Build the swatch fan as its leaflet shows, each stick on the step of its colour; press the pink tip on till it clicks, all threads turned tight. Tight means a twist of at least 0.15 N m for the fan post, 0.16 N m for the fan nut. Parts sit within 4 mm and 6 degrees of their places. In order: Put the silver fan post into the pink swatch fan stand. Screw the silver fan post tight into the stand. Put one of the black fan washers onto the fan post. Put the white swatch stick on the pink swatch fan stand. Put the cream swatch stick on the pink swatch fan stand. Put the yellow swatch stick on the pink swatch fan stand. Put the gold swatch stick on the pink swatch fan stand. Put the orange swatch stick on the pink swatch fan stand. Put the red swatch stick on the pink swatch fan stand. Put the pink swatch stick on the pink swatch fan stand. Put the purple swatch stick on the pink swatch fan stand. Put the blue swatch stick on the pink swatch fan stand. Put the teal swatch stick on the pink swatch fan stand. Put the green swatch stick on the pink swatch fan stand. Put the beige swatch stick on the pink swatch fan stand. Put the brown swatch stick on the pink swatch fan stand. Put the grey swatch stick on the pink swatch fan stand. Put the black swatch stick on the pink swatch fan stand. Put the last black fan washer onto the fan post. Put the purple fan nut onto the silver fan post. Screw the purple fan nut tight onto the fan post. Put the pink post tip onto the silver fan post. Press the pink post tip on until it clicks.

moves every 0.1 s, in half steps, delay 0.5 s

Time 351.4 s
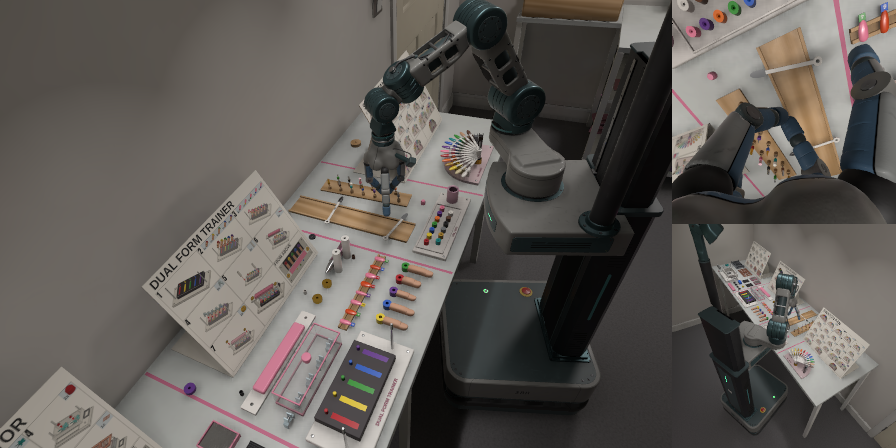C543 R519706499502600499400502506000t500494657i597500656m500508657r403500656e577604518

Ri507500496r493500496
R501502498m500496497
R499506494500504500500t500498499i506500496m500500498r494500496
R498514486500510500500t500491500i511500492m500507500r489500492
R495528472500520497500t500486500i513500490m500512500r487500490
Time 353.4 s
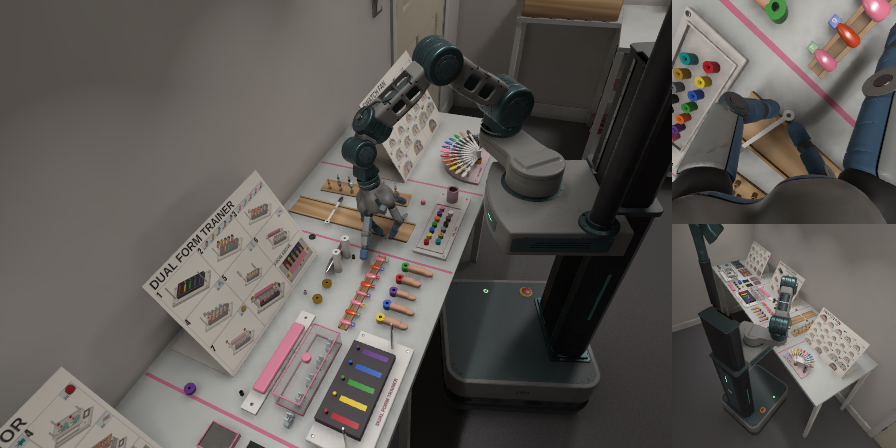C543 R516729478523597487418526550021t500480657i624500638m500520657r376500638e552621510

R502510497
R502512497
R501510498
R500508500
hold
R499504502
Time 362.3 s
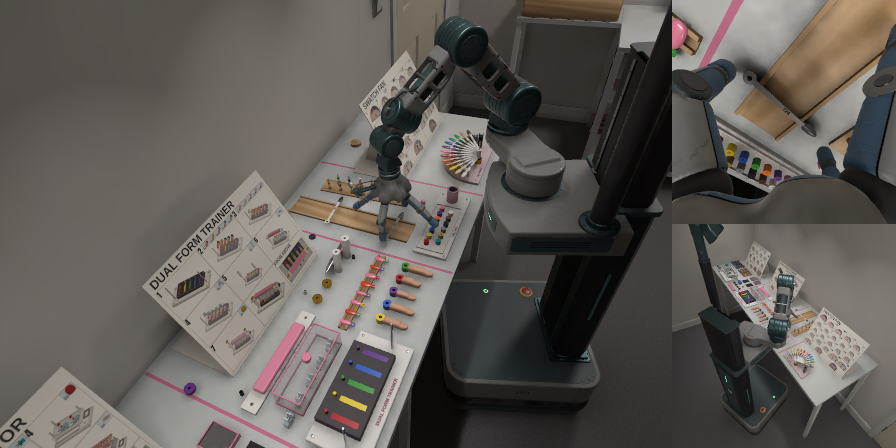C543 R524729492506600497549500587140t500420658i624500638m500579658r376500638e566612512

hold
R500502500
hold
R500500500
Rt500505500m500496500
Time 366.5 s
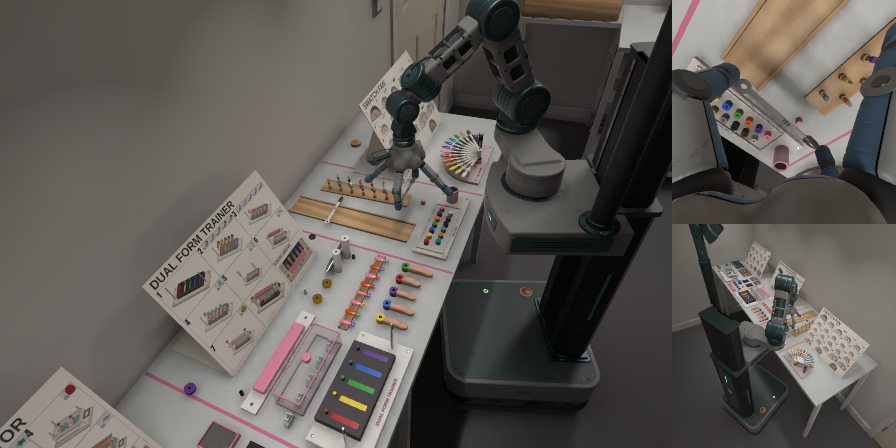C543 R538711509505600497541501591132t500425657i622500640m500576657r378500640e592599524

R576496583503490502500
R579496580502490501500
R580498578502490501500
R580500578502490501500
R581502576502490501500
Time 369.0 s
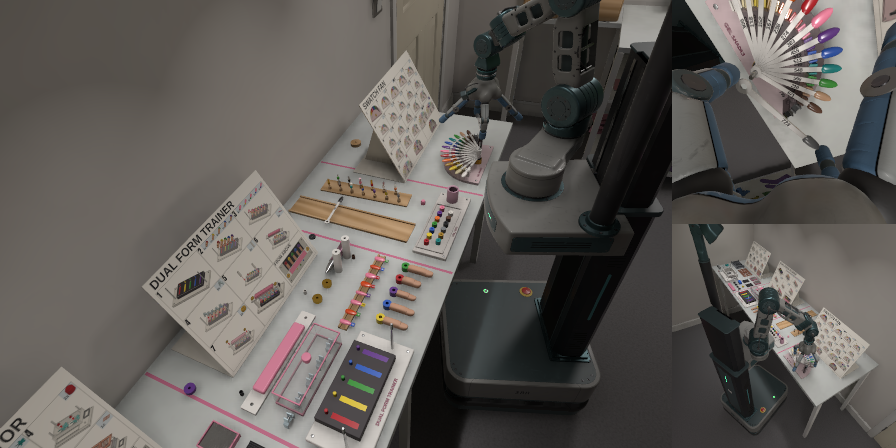C543 R602706576500600500511500599132t500425657i622500640m500576657r378500640e635596531

R500524500
R500522500
R500516500
R500512500
R500508500
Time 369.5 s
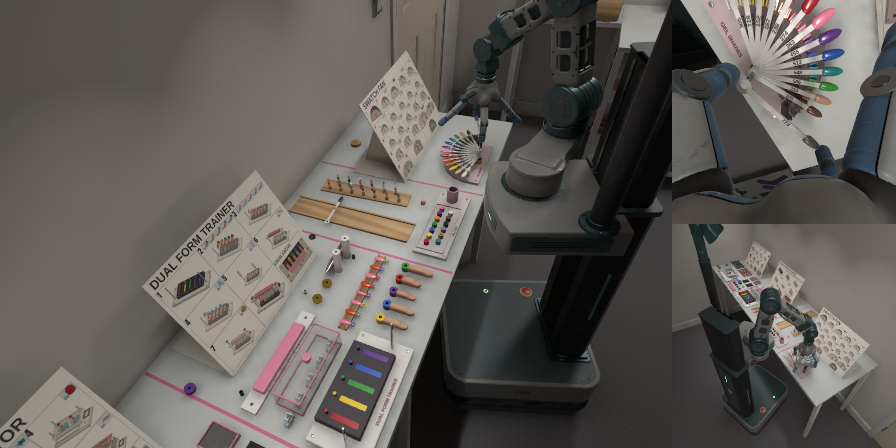C543 R602710577500600500510500600132t500425657i622500640m500576657r378500640e634596532

R500506500
hold
hold
hold
R500508500
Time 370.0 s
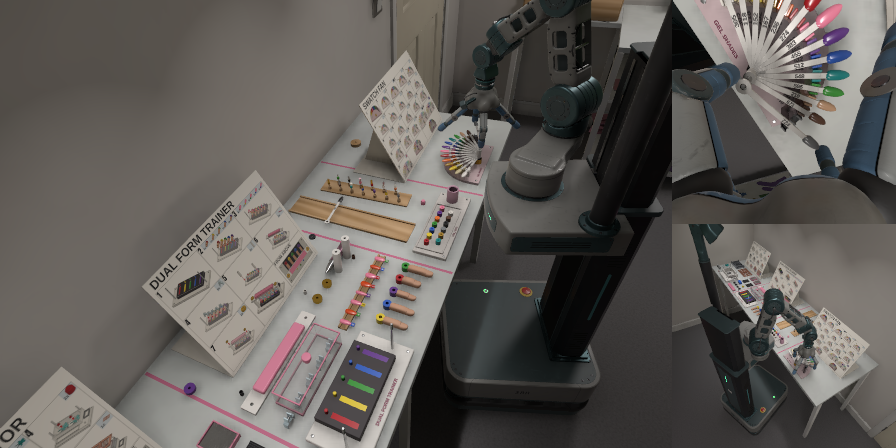C543 R602714577500600500510500600132t500425657i622500640m500576657r378500640e631597535

R500518500
R498524499
R498524499
R500518500
R500510500
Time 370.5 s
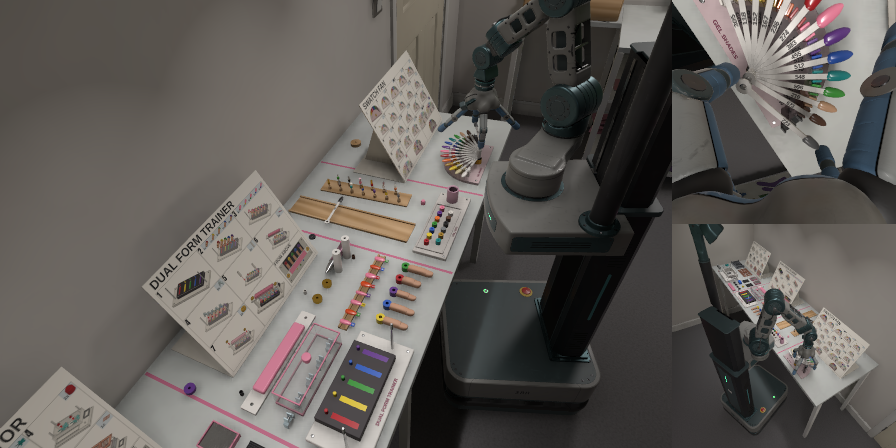C543 R602715577500600500510500600132t500425657i622500640m500576657r378500640e631598536

R500504500
hold
hold
Rm500499500
hold
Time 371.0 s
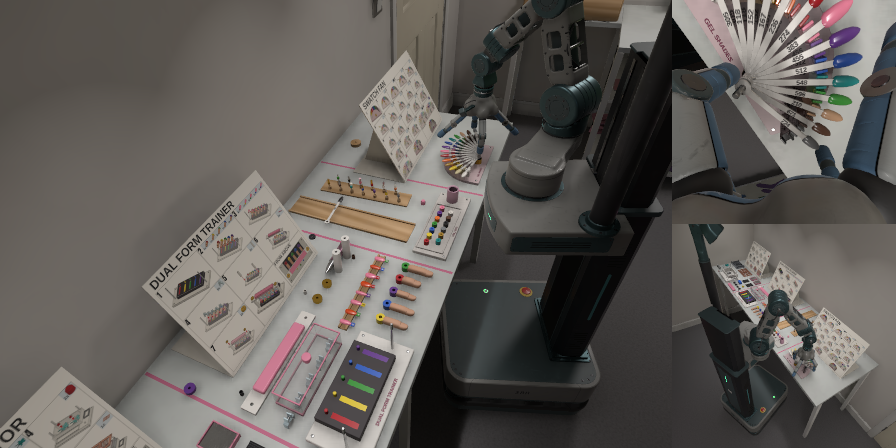C543 R602721577500600500510500600132t500425657i622500640m500576657r378500640e628599539

Rt500499500m500501500
Rt500496500m500503500
Rt500495500m500505500
Rm500503500
Ri501500499r499500499
Rr498500498
Ri502500498
hold
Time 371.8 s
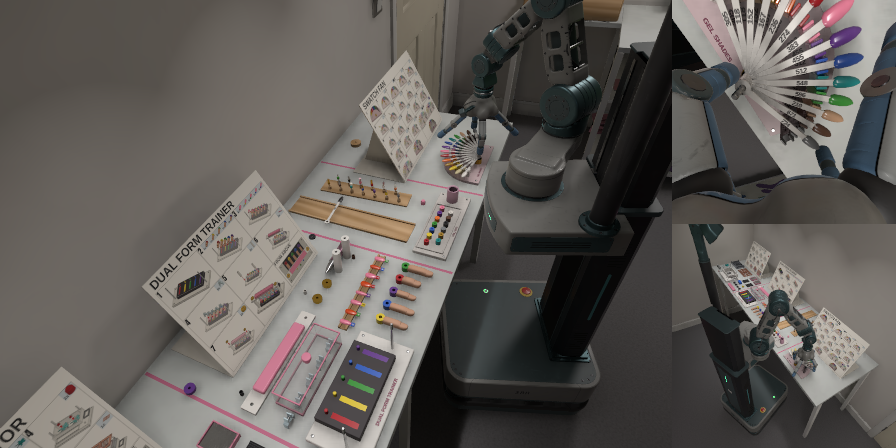C543 R602721577500600500510500600134t500424657i622500640m500577657r378500640e628599540

hold
R500488500
R500474500
R500456500
R497446498
R483452483
R463464466498500499500
R441476449498502499500
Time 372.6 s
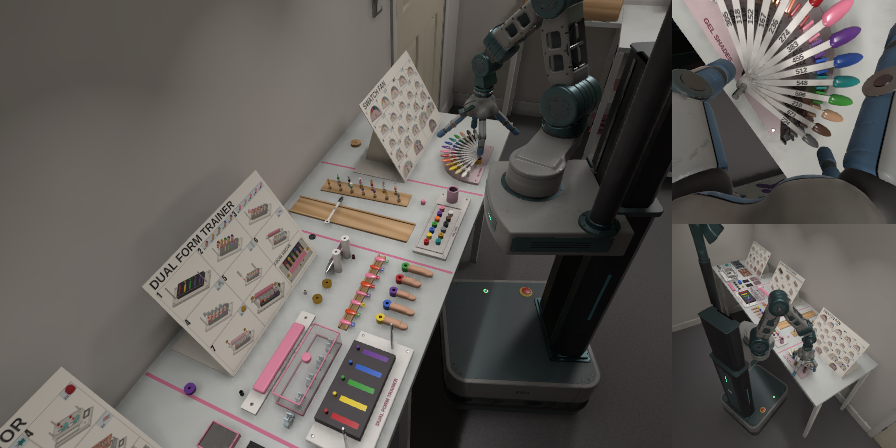C543 R602719577500600501510499600141t500420657i624500638m500580657r376500639e629598538

R427482437
R421486432500502500500
R416488431500502500500
R413490432497504500500
R413492432497504500500
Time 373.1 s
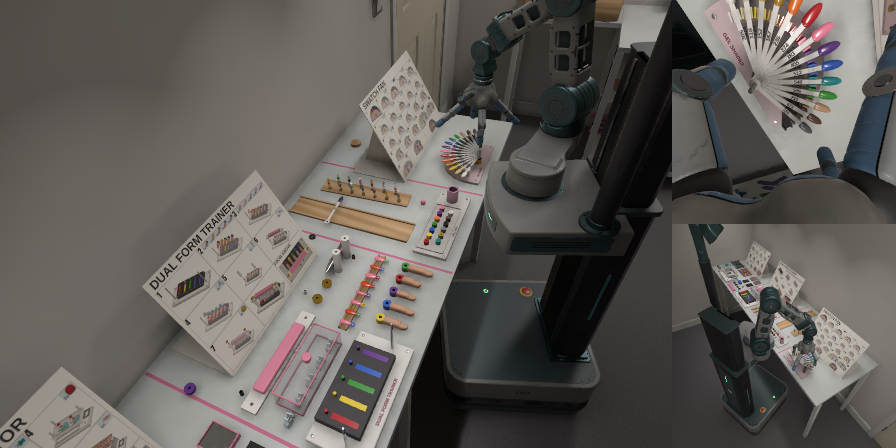C543 R598708573500600501510499600141t500420657i624500638m500580657r376500639e633596531

R414492435499504502500
R412494438499506502500
R408496440499506502500
R406496442500506500500
R407498445500506500500e425514499
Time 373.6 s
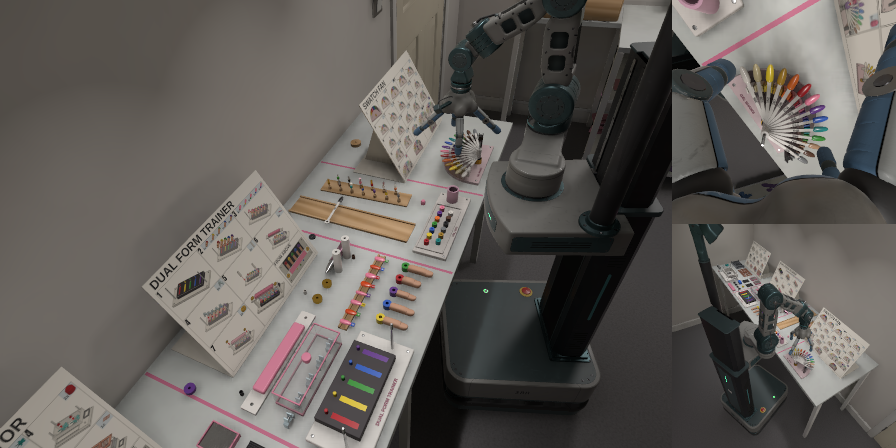C543 R577704555500600501513499599141t500420657i624500638m500580657r376500639e627595528

R405502448499506502500e422516496
R404504452499508502500e419516494
R399506456499508502500e411522491
R398510460499508502500
R399512463499510502500
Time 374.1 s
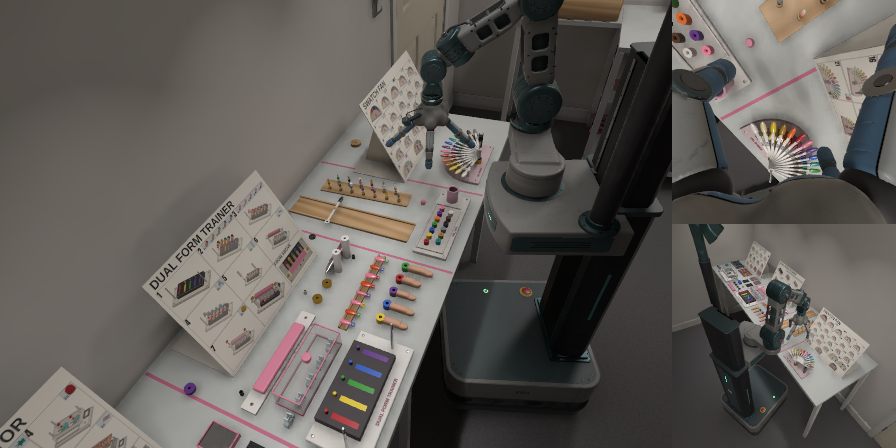C543 R551703537501600501519499598141t500420657i624500638m500580657r376500639e607596530

R398516468500510503500
R397520469502510501500
R399526473500508503500
R398532478499508502500
R402538483499508502500
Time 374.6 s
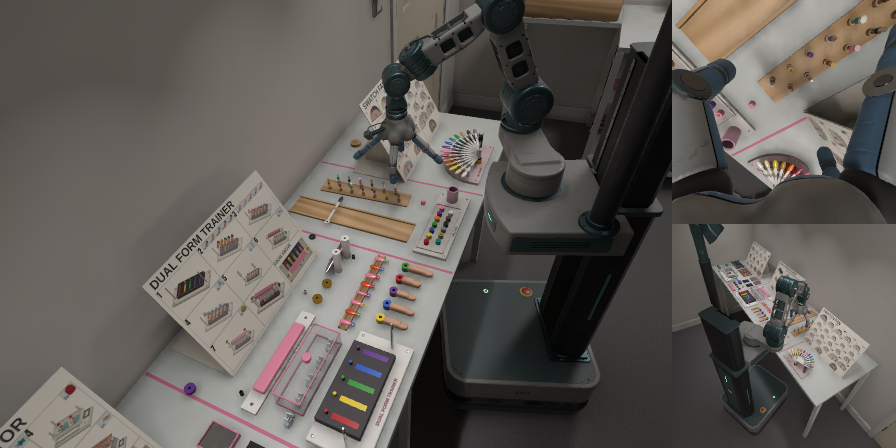C543 R527704525501600500525500597141t500420657i624500638m500580657r376500639e588601528

R405542485500508503500
R419548490500506503500
R436550494500504503500e442554491
R457548499e457544495
R474542502e471530497
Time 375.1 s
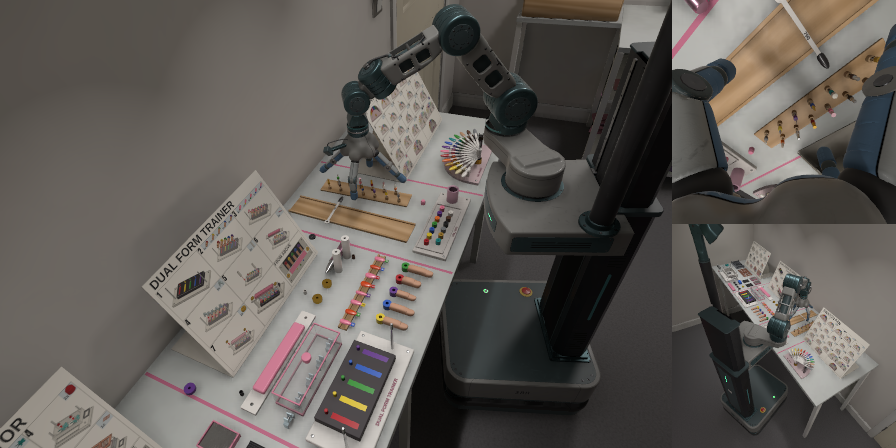C543 R500710517501600500534500594141t500420657i624500638m500580657r376500639e562610523

R487530501e484518499
R494520501
hold
R500502503500502500500
hold
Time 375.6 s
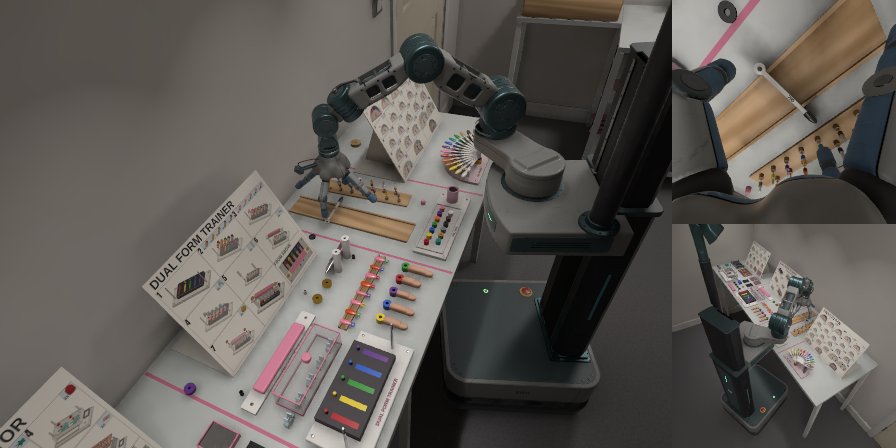C543 R480723514501600500539500592141t500420657i624500638m500580657r376500639e543623520

R500500500
hold
hold
R502510501
R500520503
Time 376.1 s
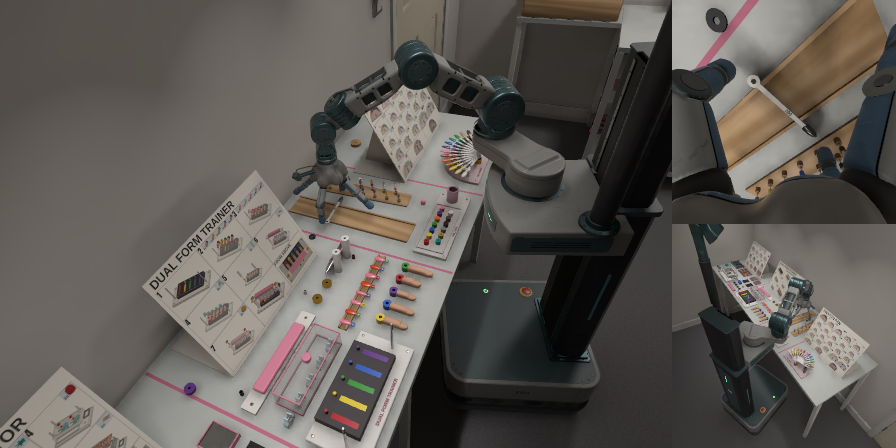C543 R478727514500600500539500592141t500420657i624500638m500580657r376500639e541626520

R500524503
R500522500
R502516501
R500512500
R500508500
R500504497
